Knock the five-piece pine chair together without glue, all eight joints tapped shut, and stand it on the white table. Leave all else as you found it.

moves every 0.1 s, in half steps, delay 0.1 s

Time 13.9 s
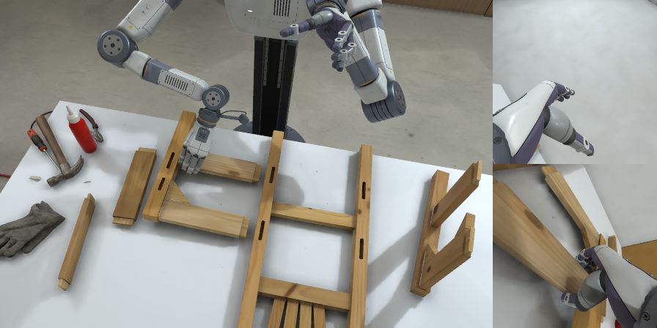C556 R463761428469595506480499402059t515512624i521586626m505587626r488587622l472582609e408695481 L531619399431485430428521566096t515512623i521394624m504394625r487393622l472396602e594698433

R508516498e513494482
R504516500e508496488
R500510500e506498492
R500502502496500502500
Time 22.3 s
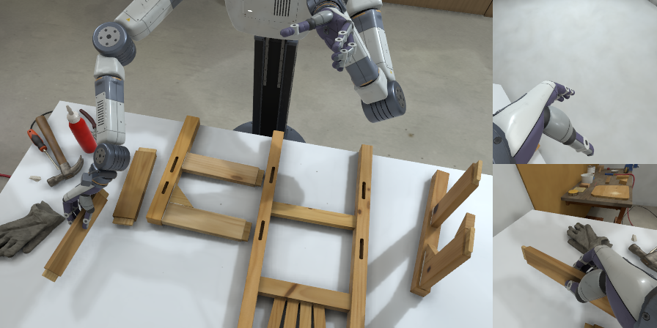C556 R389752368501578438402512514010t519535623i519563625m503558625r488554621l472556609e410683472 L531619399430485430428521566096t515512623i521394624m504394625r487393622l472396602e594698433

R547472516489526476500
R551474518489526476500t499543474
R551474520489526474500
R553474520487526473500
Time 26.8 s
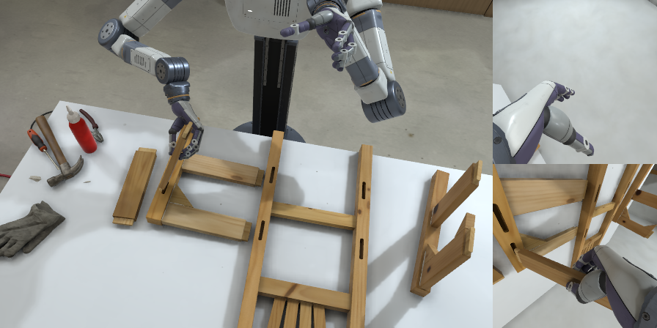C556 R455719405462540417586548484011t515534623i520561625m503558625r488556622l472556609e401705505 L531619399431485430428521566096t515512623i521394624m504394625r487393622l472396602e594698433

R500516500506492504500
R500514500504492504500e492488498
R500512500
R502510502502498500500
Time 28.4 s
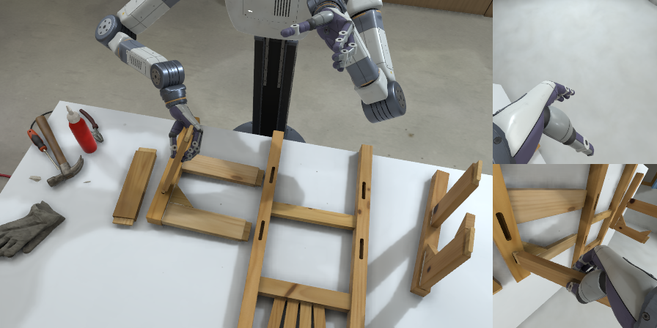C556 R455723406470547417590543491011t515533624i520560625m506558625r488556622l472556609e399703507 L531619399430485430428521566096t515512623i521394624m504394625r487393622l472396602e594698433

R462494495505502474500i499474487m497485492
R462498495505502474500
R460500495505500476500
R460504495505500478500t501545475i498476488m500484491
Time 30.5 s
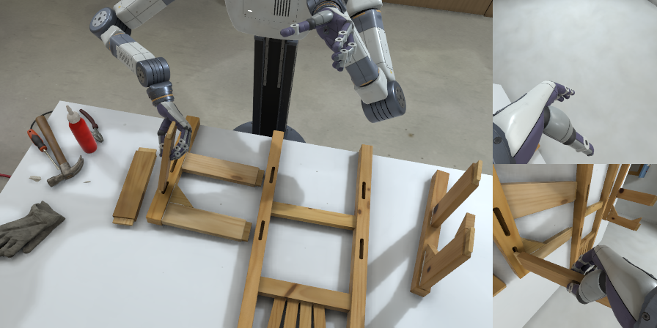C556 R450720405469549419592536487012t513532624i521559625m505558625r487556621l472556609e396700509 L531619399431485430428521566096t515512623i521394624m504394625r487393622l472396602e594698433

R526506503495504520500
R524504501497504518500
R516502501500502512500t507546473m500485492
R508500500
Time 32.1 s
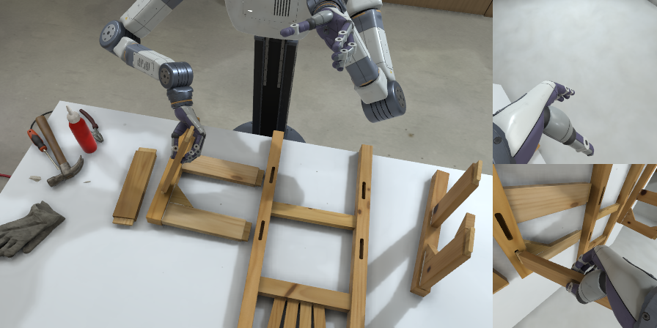C556 R456724405460543419585549484012t515532624i521560625m505558625r488555621l472556609e402706504 L531619399431485430428521566096t515512623i521394624m504394625r487393622l472396602e594698433

R502500504
R502500504
R508502504
R510502500502500498500
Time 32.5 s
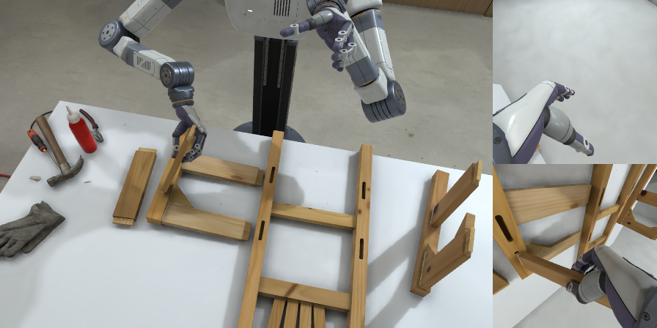C556 R456725406460543419585549483012t515532624i521560625m505558625r488555621l472556609e401706505 L531619399430485430428521566096t515512623i521394624m504394625r487393622l472396602e594698433

R496498496502500488500
R478492495505500480500
R466490497505500474500
R462492497505500472500
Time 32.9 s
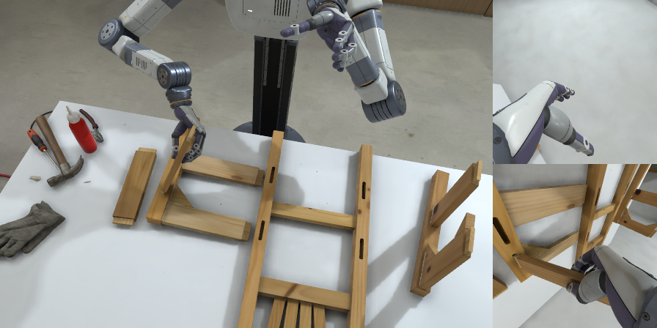C556 R456724406463547420589544484011t514532624i521560625m505558625r487556621l472556609e400705506 L531619399430485430428521566096t515512623i521394624m504394625r487393622l472396602e594698433

R462494495505500472500
R462496495505500474500t509546473
R462500495505500474500
R462504493505500474500
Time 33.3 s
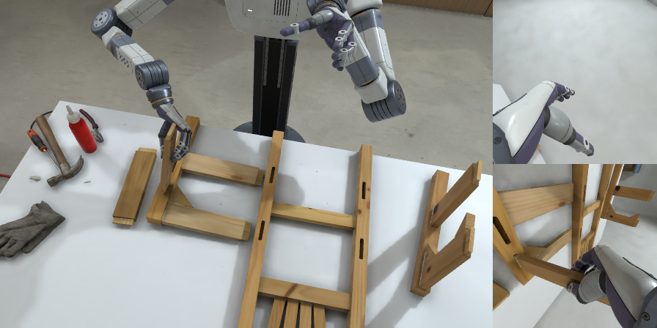C556 R448722405473555421595527486011t514532624i521560625m505558625r487556621l472556609e395699511 L531619399430485430428521566096t515512623i521394624m504394625r487393622l472396602e594698433

R472508493
R482512495502502494500
R494516498
hold
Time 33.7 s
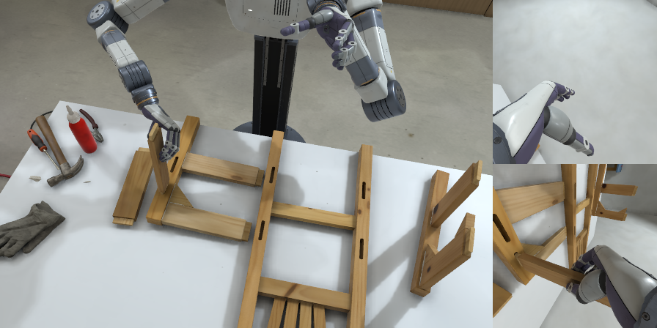C556 R443722404479559422598516485011t514532624i521560625m505558625r487556621l472556609e393697515 L531619399430485430428521566096t515512623i521394624m504394625r487393622l472396602e594698433

hold
hold
R502496500502500502500
R510480500502500506500t510546473r500494497
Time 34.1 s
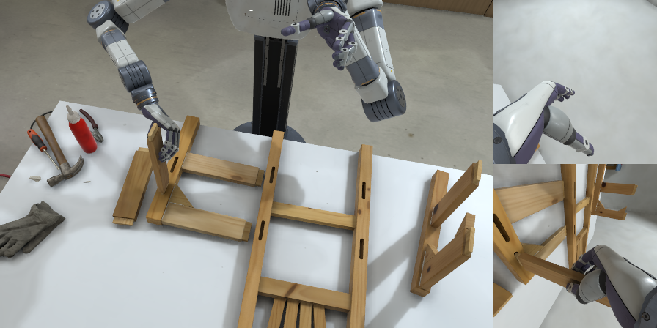C556 R443722404479559422598516485011t514532624i521560625m505558625r487556621l472556609e393697515 L532619399431485430428521566096t515512623i521394624m504394625r487393622l472396602e594698433

R520480499499500514500e503498478
R530492501497500520500e509504474
R534502503499498524500i499473488r501498499
R532504503499498524500
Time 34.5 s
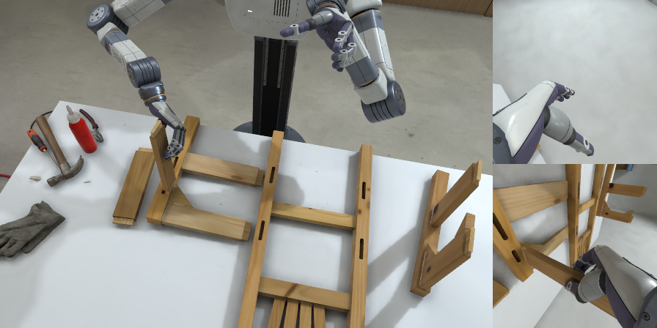C556 R447719404472556422595526485011t519533624i521562625m505557625r487553619l472556609e393697511 L531619399431485430428521566096t515512623i521394624m504394625r487393622l472396602e594698433

R532506501499498524500t504544474i499472486
R530506501499498524500t503543475i499470485m500485492
R528504503499500522500
R524504503497500518500
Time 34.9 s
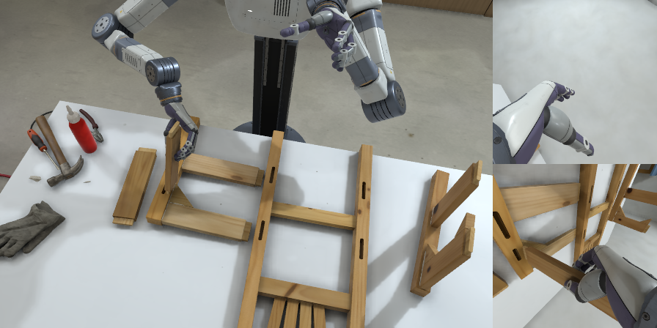C556 R453720405464550421589542486011t520534624i522562626m505558625r488553619l472556609e398700505 L531619399431485430428521566096t515512623i521394624m504394625r487393622l472396602e594698433

R516502503498500512500t502543475i497472486
R506500500500500504500
hold
Rt501543475i496473488m499484492
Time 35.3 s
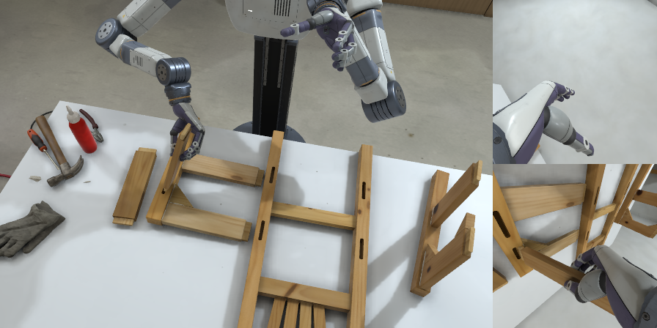C556 R456720405461546421586548486011t520534624i524562625m506558625r488554620l472556609e400702502 L531619399431485430428521566096t515512623i521394624m504394625r487393622l472396602e594698433

hold
R500502500500498502500
R498504500502492508500i497471486
R498506500502490512500
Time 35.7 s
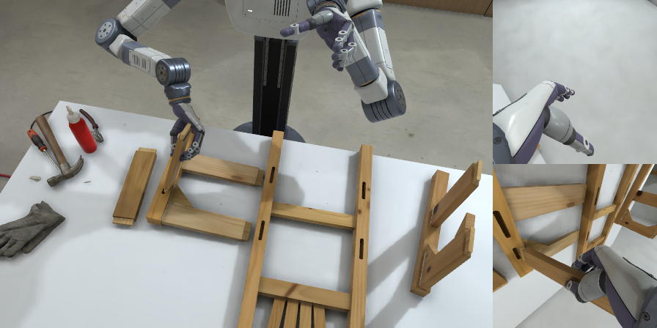C556 R456721405461546420586549487011t519534624i522563626m504558625r488554620l472556609e400702502 L531619399431485430428521566096t515512623i521394624m504394625r487393622l472396602e594698433

R498508500502490512500
R500508500502492508500
R500508502502494504500
R502508502t501543475m501485492
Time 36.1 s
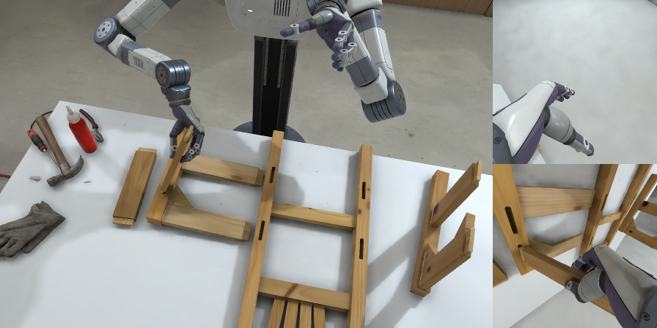C556 R456722405463545418583556493011t519534624i522562626m504558625r488554620l472556609e400701501 L531619399431485430428521566096t515512623i521394624m504394625r487393622l472396602e594698433

R504506504
R506502506
R504502506
R504500506t500542476r500498499
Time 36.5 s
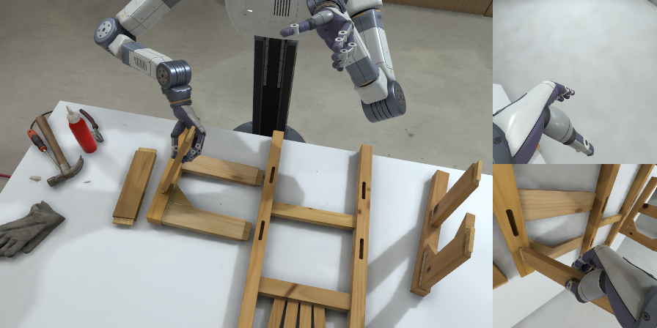C556 R456723406464545418583556494011t518534624i522562626m504558625r488554620l472556609e400702502 L531619399431485430428521566096t515512623i521394624m504394625r487393622l472396602e594698433

R502500506
R504500504
R510504500
R504502496502500496500
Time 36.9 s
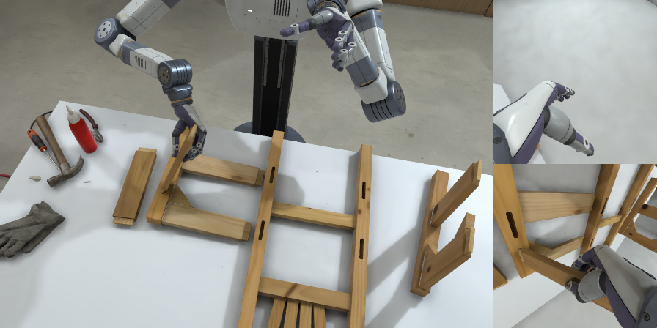C556 R457724406464545418583556494011t518534624i522562626m504558625r487555620l472556609e400702502 L531619399430485430428521566096t515512623i521394624m504394625r487393622l472396602e594698433

R484496495503502486500
R466490495503502476500
R462490497505500474500e471472529
R460492495505500474500e473470527
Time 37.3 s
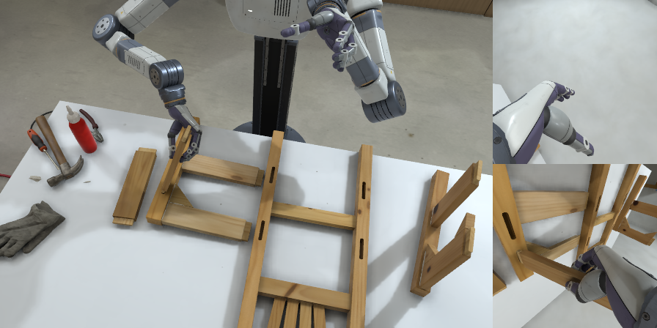C556 R454723405469550419589546494011t517534624i522562626m504558625r487555620l472556609e398701504 L531619399430485430428521566096t515512623i521394624m504394625r487393622l472396602e594698433

R462494495505500474500
R462498495505500474500
R460498495505500476500
R466502495503500480500
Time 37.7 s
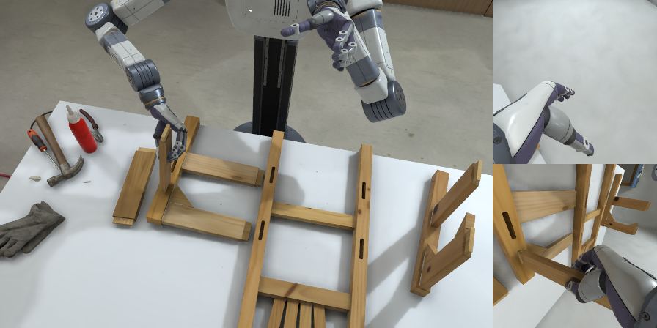C556 R446722404479558421596529496011t517534624i522562626m504558625r487555620l472556609e393695510 L532619399430485430428521566096t515512623i521394624m504394625r487393622l472396602e594698433

R478506497
R490506500t500543476m501484492r501497499
hold
R500504498
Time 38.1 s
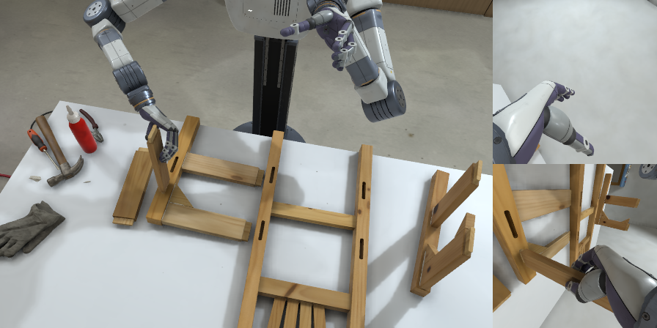C556 R442722404484559421598522496011t517534624i522562626m504558625r487555620l472556609e392694513 L531619399430485430428521566096t515512623i521394624m504394625r487393622l472396602e594698433

hold
hold
R498512500
R498520500
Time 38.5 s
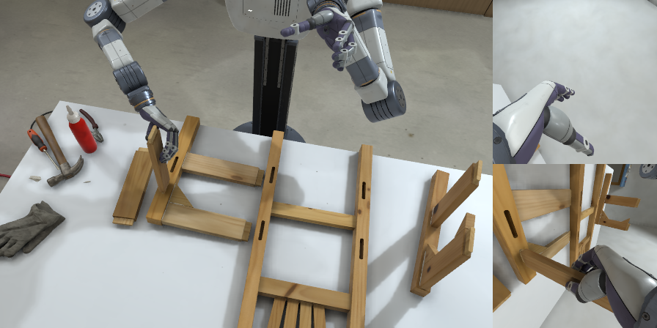C556 R442722404483559421597522496011t516534624i522562625m504558625r488555620l472556609e392694513 L531619399431485430428521566096t515512623i521394624m504394625r487393622l472396602e594698433

R498528500
R498530500
R498534502
R498536502
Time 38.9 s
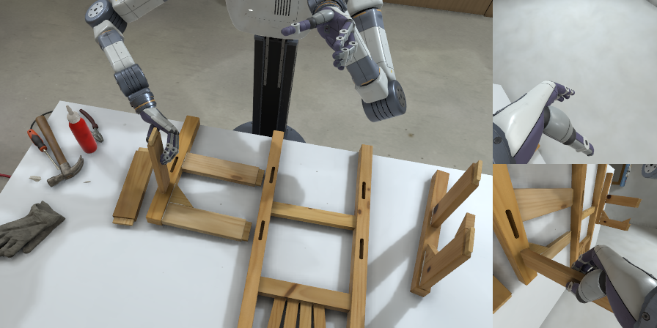C556 R442724404483558420598522495011t515533624i521561625m503558625r488555620l472556609e392695514 L532619399431485430428521566096t515512623i521394624m504394625r487393622l472396602e594698433

R496536500506500502500t507546471i498473487m502486493r501496499
R496532498
R498522498
R498512500
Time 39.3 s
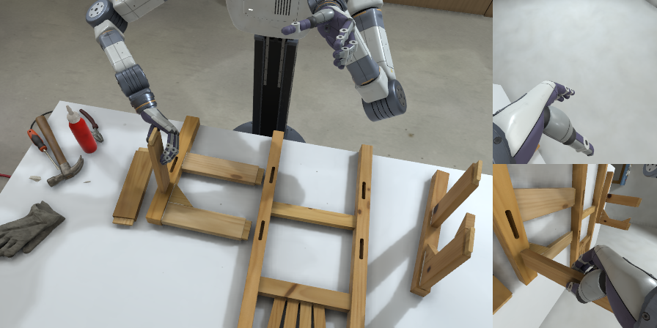C556 R442725404483558420597522495011t515533624i521561625m506558625r488555621l472556609e392695514 L532619400431485430428521566096t515512623i521394624m504394625r487393622l472396602e594698434

R498504498
R496498498
hold
R500500500
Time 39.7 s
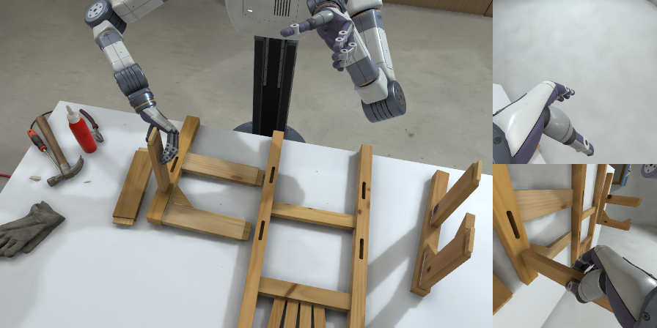C556 R442724404483559421597522496011t517534624i522562625m506558625r488555621l472556609e392695513 L531619399431485430428521566096t515512623i521394624m504394625r487393622l472396602e594698433

hold
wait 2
Rt502526490i499486495m499492497r500498499
Rt501500500i500499500m500499500r500499500
Rt500498500i500502500m500502500r500502500l500502500
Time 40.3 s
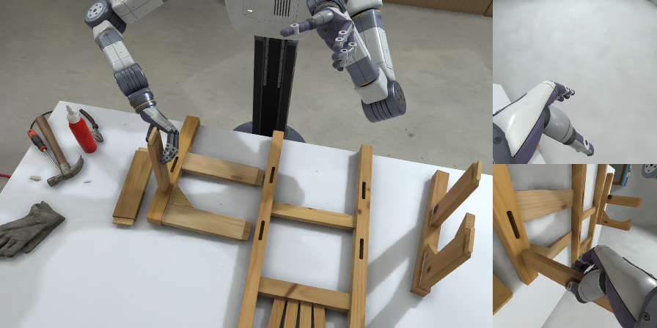C556 R442724404483560422597522496012t517534624i522562625m506558625r488555621l472556609e392695513 L531619399431485430428521566096t515512623i521394624m504394625r487393622l472396602e594698433

Rt500497500i500504500m501504500r500505500l500505500
Rt499491499i500511499m500511499r500514500l499514500
R500498502t498477499i500524499m500523499r500519501l500524500
R503484518t498470500i499531500m499526500r500533501l500530499
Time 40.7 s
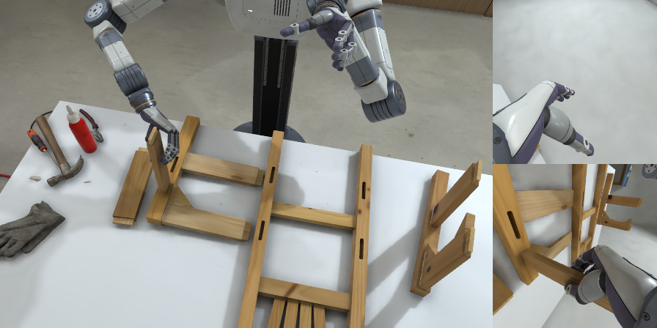C556 R442724404483560422597523496021t517529624i522567625m506563625r488560621l472561610e392695513 L531619399430485430428521566096t515512623i521394624m504394625r487393622l472396602e594698433

R507474540t499467500i499530500m499531501r500533502l500530495
R506488564506502494500t500476499m498526500r500526500l500522493
R497514576512504488500t500487498i500509498r500514499l501511495
R483546571517504487500r500509499l500508496
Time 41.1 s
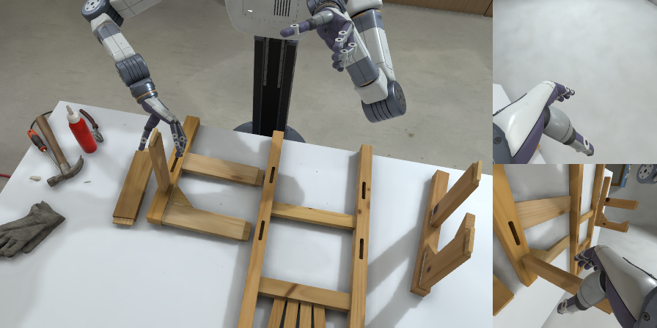C556 R443721412483561423598521496094t515492624i521603625m505599626r488598623l472596606e389691519 L531619399430485430428521566096t515512623i521394624m504394625r487393622l472396602e594698433

R470568559517502487500e484466553
R456580548515502487500
R445580538512504488500
R435578532510508488500
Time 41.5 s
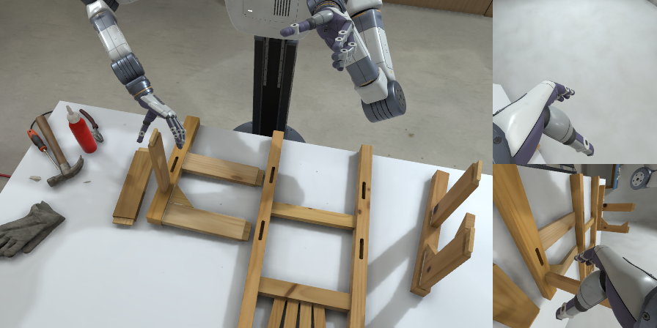C556 R438734425488571430599512495096t515488623i521602626m504606625r488607622l472604602e386684530 L531619399430485430428521566096t515512623i521394624m504394625r487393622l472396602e594698433

R431572525506510488500
R433564518504510488500
R440556508502508490500
R458550494502504494500
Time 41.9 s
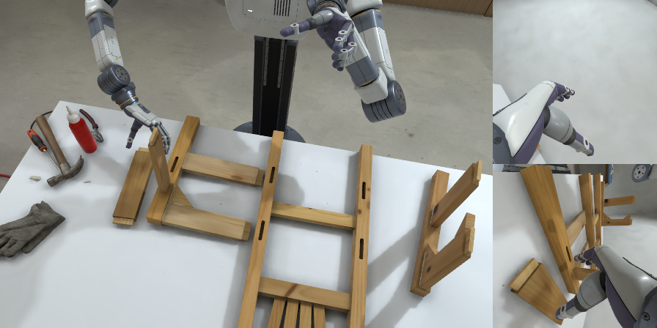C556 R424749431490575435599504489096t515488623i521601626m504606625r488607622l472604602e386683536 L531619399430485430428521566096t515512623i521394624m504394625r487393622l472396602e594698433

R479540485502502496500
R493522486502502498500
hold
hold
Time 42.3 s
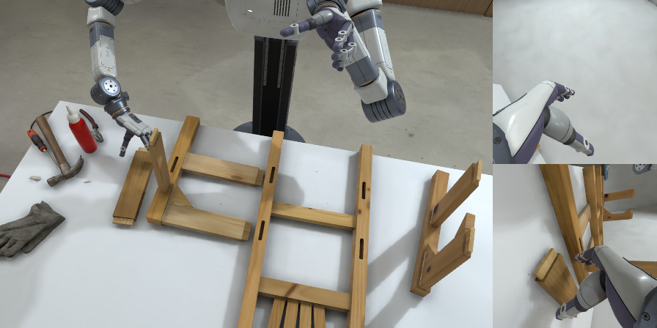C556 R418757429492577436599500487096t515488623i521601626m504606625r488607622l472604602e388689535 L531619399431485430428521566096t515512623i521394624m504394625r487393622l472396602e594698433

R502500502
hold
hold
hold
hold
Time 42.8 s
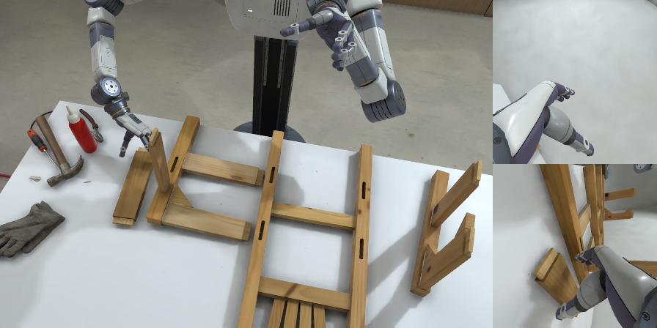C556 R418757429491577436599500487096t515488623i521601626m504606625r488607622l472604602e388689535 L531619399430485430428521566096t515512623i521394624m504394625r487393622l472396602e594698433

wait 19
R497520484t500511502i500498500m500495500r500495500l500497502
R495538468i500498500
R495544464m500495500l500497502
R495536470t500505500m500495500r499497499l500496502
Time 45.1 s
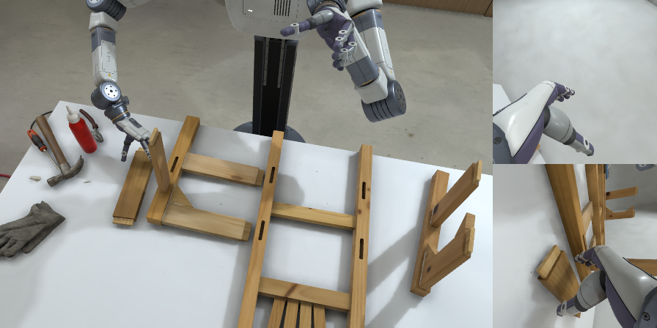C556 R418761426491577436599500487089t515495624i521597627m504602625r488603622l472602604e390694532 L531619399431485430428521566096t515512623i521394624m504394625r487393622l472396602e594698433

R499520482t500504500i500504498m500495500r499497499
R500506494t500504500i500505498m500495500r500496500l500496502
Rt500505500i500509498m500495500r500495500l500495502
Rm500495500r500494500l500495502
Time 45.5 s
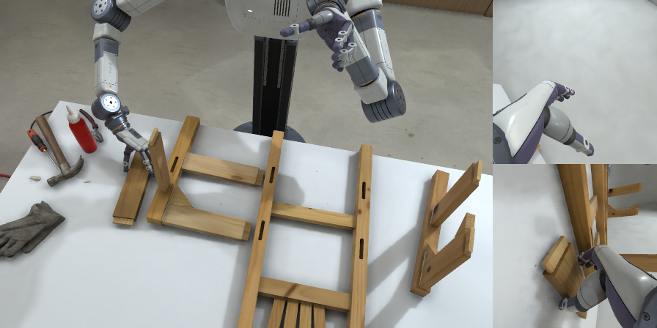C556 R417766422491577436599500487080t515501625i521595627m504597625r487599621l472596606e392699528 L531619399431485430428521566096t515512623i521394624m504394625r487393622l472396602e594698433

Rt500504500m500495500r500495500
Rt500504500m500495500r500495500l500493501
Rt500504500m500495500r500495500l500492501
Rt500499500m500495500r500495500
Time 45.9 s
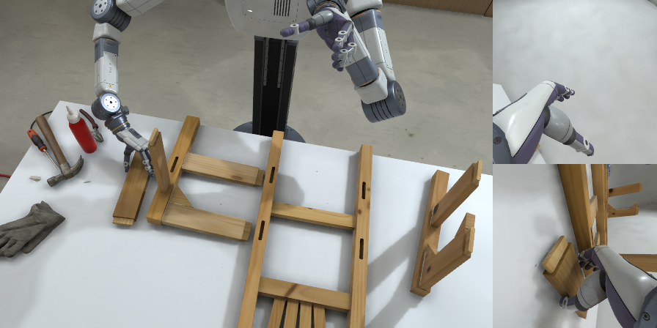C556 R417766422491577437599500487076t515506625i521602625m504591625r487593622l472590609e392699528 L531619399430485430428521566096t515512623i521394624m504394625r487393622l472396602e594698433

Rm500495500r500495500l500494500
Rt500508500i500497501m500498500r500502500l500504500
Rt501531496i500486503m500493499l500509499
Rt503549487i499475503m500488498
